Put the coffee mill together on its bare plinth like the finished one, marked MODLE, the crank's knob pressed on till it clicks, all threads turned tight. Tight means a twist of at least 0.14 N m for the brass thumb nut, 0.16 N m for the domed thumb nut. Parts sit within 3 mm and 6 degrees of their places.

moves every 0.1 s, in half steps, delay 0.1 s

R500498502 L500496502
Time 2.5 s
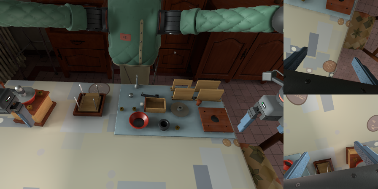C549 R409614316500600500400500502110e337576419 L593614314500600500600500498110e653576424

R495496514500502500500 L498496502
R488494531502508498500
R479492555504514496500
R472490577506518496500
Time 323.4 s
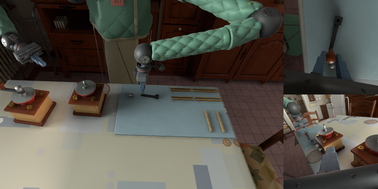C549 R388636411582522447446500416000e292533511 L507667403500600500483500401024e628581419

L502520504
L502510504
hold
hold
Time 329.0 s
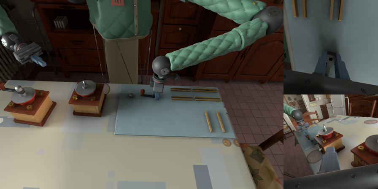C549 R388636411582522447446500416000e292533511 L527679400500600500483500401019e642585434

L498458502
L492440500
L484430499
L474428499e481464477
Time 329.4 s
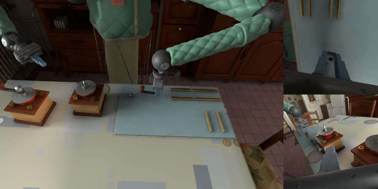C549 R389636411582522447446500416000e292533511 L526670399500600500483500401019e642581434

L464434496500498500500e476466469
L458440494e468468462
L450442493500498500500
L442444493
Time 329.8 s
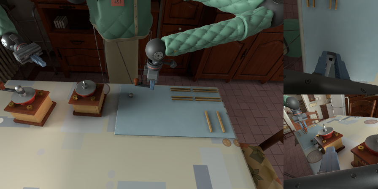C549 R388636410582522447446500416000e292533511 L517656398500600500484500401019e637573428

L436452493500498500500
L424454490
L416454489500496502500e429480440
L411458487e419478438
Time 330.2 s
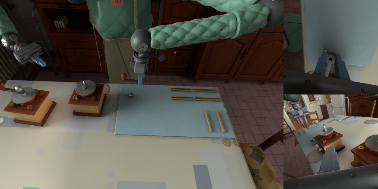C549 R388636410582522447446500416000e292533511 L502646396501600500486500401019e626568417

L407460487500496500500e413482437
L405462487500496500500e405486439
L403466487e407488445
L403462487498496502500
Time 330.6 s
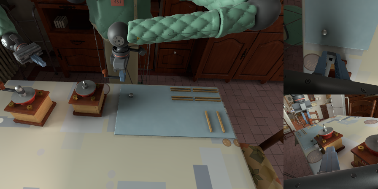C549 R388636410582522447446500416000e292533511 L481638392501600500489500401019e607564404

L402464489
L403460487500496502500
L405466487
L413468487500498500500e406488469
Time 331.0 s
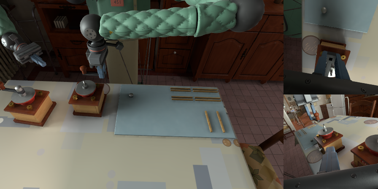C549 R388636411582522447446500416000e293533511 L459631389500600500492500400019e587560394

L418472490498498500500e413482475
L436484493498496502500
L454498496
L476508497
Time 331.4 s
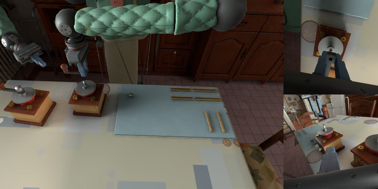C549 R388636410582522447446500416000e293533511 L443627386501600500494500400019e569557389

L490516499
L498510502
L500502504
hold
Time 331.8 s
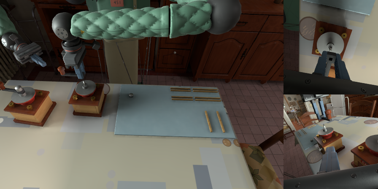C549 R389636410582522447446500416000e293533511 L440630386500600500494500400019e566560388

hold
L502512502
L504526502500502500500
L504528502
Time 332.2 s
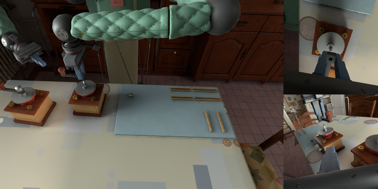C549 R388636411582522447446500416000e293533512 L440632386500600500494500400019e565560388

L502520502
L502508502
L502500502
hold
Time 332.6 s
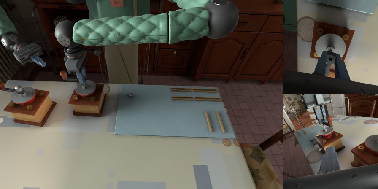C549 R388636411582522447446500416000e293533511 L440636386500600500493500400019e565563387

hold
L502498502
L502504502
L500508502
L500508502
L502508504
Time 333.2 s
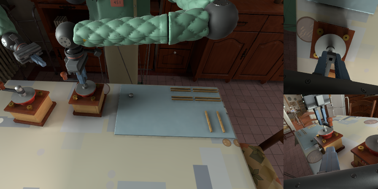C549 R388636410582522447446500416000e293533511 L440637386500600500493500400019e565564387

L502508504
L502508502
L502508502
L502508502
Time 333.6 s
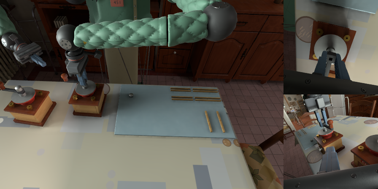C549 R388636411582522447446500416000e293533511 L440640386501600500493500400019e565566387

L502506504e492504498
L502506504e492504498
L500508502e492510498
Le492512498
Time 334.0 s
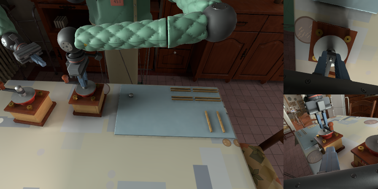C549 R389636410582522447446500416000e292533511 L441642386501600500493500400019e565566387

Re498506496
hold
hold
L502496502
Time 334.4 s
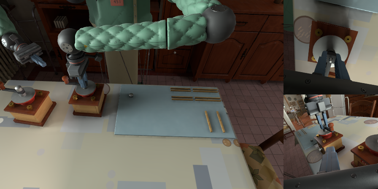C549 R388636410582522447446500416000e292533511 L440643386500600500493500400019e565568387

hold
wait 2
L502498502500500500521
hold
hold
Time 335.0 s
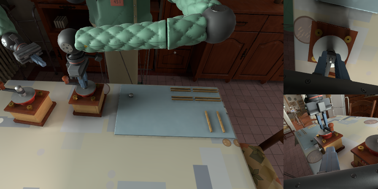C549 R388636410582522447446500416000e292533511 L440643386501600500493500400019e565568387

hold
L502486504
L504468504
L510460505
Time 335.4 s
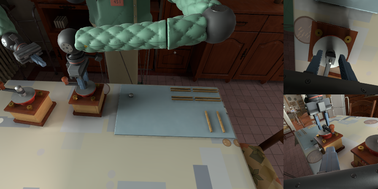C549 R388636410582522447446500416000e292533511 L440642386501600500493500400040e565567387

L520462507500498502500e514478505
L529474512500494502500e524486505
L539488514500492500500e530498508
L549508517500492500500e538506510
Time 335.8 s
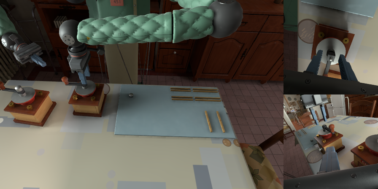C549 R389636411582522447446500416000e292533511 L444635387500600500495500400040e570563388

L561528521500490500500
L571538522500488500500
L577558528502486500500
L581564528500486500500
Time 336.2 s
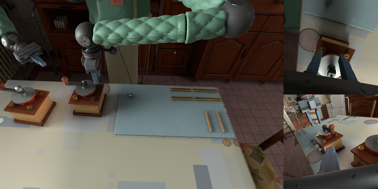C549 R389636411582522447446500416000e292533511 L457641391500600500503500400040e582566392

L583566527500486500500e565532526
L583568527500486500500e566536532
L583566527500486500500e566542536
L573560526500486500500e556538533
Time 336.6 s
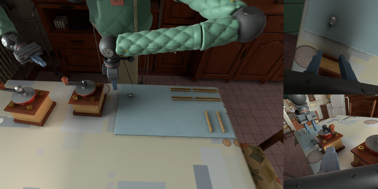C549 R388636411582522447446500416000e292533511 L475656396499600500514500401040e598573399

L565552524500488500500
L549540517500492498500
L535526512500494498500
L520514507500496500500
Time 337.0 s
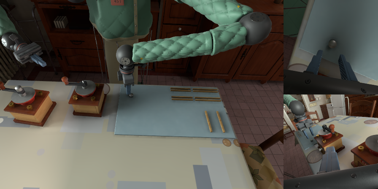C549 R389636411582522447446500416000e292533511 L489668401500600500522500402040e610580406

L508504504
hold
L502496502
hold
L502504500
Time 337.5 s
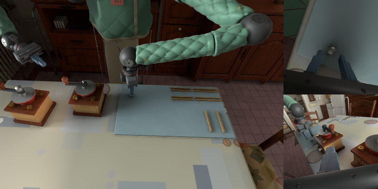C549 R388636410582522447446500416000e292533511 L491670401500600500524500403040e613582408

L504516500
L504526500
L504532500
L504530502
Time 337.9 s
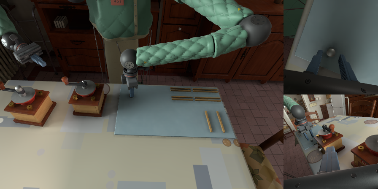C549 R389636410582522447446500416000e292533511 L492673401500600500524500403040e613584408

L502520502
L500512502
hold
L502498502
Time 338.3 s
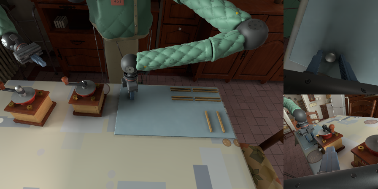C549 R389636410582522447446500416000e292533511 L492679401500600500524500403040e612587408

hold
hold
L502498502500500500471
hold
hold
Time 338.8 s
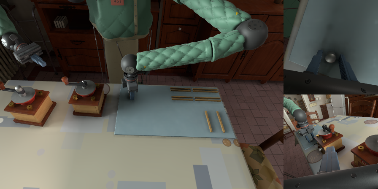C549 R388636411582522447446500416000e292533511 L492679401500600500524500403040e612588408

hold
hold
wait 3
R504498498500496500540 L494486500500492500500
R506498492500492500540 L486474497500482500500e487492489
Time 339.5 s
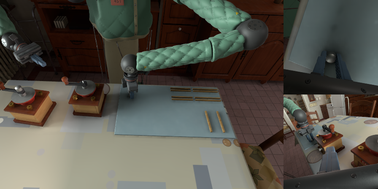C549 R388636410582522447446500416000e292533511 L492679401500600500524500403023e612588408

R509494482500488502540 L474462495500464500500e475488483
R509490476502484506533 L462454492500448500500e471498480
R511488473506482508500 L453444489500438500500e463498476
R514486469505478510500 L451438487500430500500
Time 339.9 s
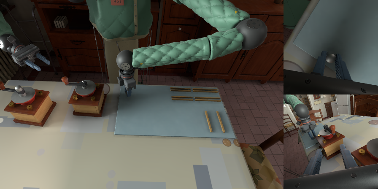C549 R390636407586524455453500412045e291531503 L486672399500600500548500412023e608586405

R516484465503476510500 L447436487498428500500
R514486467503478510500 L449438487498428500500
R514488471503480510500 L449438487500428502500
R515488475504480508500 L447436487500428502500e451488475
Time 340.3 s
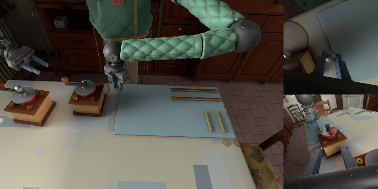C549 R392633399590533471469500405045e293526489 L475659396500600500586500449023e599585400

R517488477502482508500 L447434487500426500500e445480473
R519492479502484508500 L447436487500426500500e445482475
R523494483502484508500 L449438487500428500500e447486477
R525494483502484508500 L449436487498426500500e445478477
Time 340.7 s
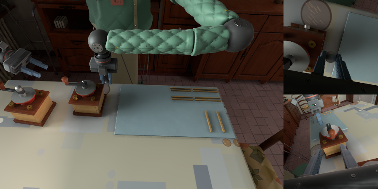C549 R396632393591539484483501402045e293524478 L463645393500600500600500502023e588581395

R529498488502486506500 L449438489498428500500e445480479
R531498490500490504500 L447436487500428502500e443476479
R532500492 L453444487500434502500
R534502496500498502500 L456450490500440500500
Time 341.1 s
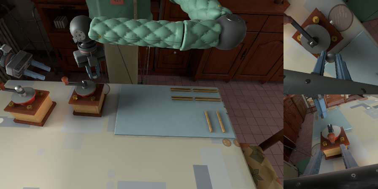C549 R402632389590544494493501400045e294525469 L451632389500600500584500555023e577575390

R534498496 L464456492500448500500
R532504498 L472478494500458500500
R528504500 L478494495498468500500
R522502501 L484504497498476500500
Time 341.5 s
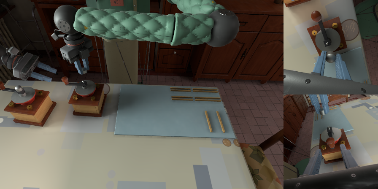C549 R409633388590544495494501400045e294530465 L442624387500600500556500583023e569571388

R518500503 L490514499500486502500
R512500503 L496518502500492502500
R506498502 L502512502
hold
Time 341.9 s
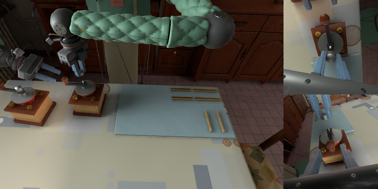C549 R413634387590544495494501400045e293533463 L440627386500600500545500589023e566573387

hold
L500496504
hold
hold
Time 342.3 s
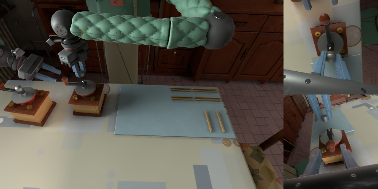C549 R413634387590544495494501400045e293533463 L440627386500600500544500590023e566573387

R512500503 L502506502
R522504501 L500518502
R528510502 L500524500
R532512500 L500524500
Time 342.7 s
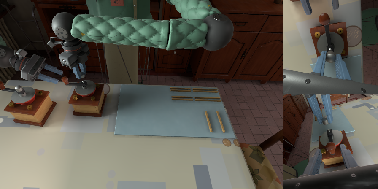C549 R416635387590544495494501400045e293534461 L440630386500600500544500590023e566575387

R530510500498500498500 L500524502
R526508501 L500524504
R520506503 L500520504
R514502503 L502514502
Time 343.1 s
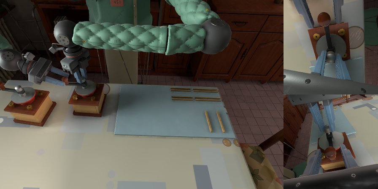C549 R422638387590543495494501400045e292541457 L439636386500600500544500590023e566578387

R508498502 L502506502
hold
hold
R500498502
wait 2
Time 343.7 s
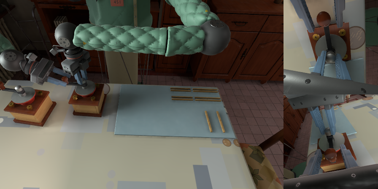C549 R423638387590543495494501400045e292543455 L439638386500600500544500590023e565579387

R502496502500500500475 L502500504500544500500e492494500
L502500504500590500500
R500498504 L502500502500608500500
L500500502500608500500
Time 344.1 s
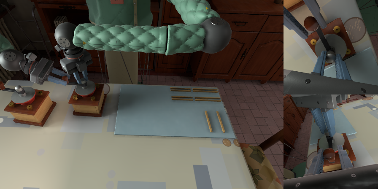C549 R423638387590543495494501400025e292542454 L439638386500600500578500563023e565577387

L500500502498606500500
L500500502498608502500e494494498
R502498502500500500495 L500500502500606502500
L500500502500608502500
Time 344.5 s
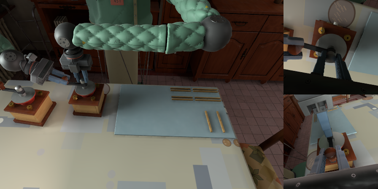C549 R423639387590543495494501400024e292543455 L439638386501600500599499488023e565576387

L500500502500610502500e496500500
L500500502500606502500
L500500502500606502500
L500500504500606500500e492496498
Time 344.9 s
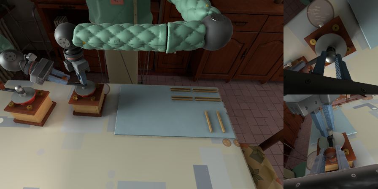C549 R423638387590543495494501400024e292543455 L439638386500600500559500419023e565574387

L500500504500606500500
L498500504500606502500
L500500502500608502500e494498498
L500500504500608502500
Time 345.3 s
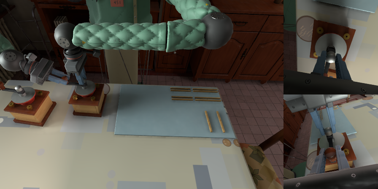C549 R423638387590543495494501400024e292543455 L439638386501600500483500402023e565573387

L500500504500606502500
L500500504498606502500
L498500504498608502500e492500498
L498500502500608502500
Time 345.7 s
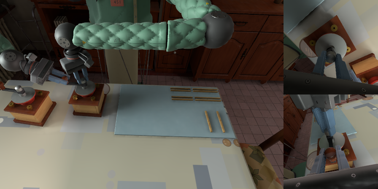C549 R423638387590543495494501400024e292543455 L440638386500600500417500444023e565572387

L500500502500608502500
L500500504500608502500
L500500504498604502500e494502498
L500500504500608502500
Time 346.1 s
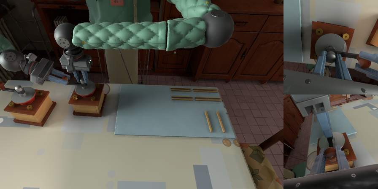C549 R423638387590543495494501400024e292543455 L439638386501600500403501523023e565571387

L500500504500606502500
L500498504500606502500e496504500
L500498504500608502500
L500498504500600502500
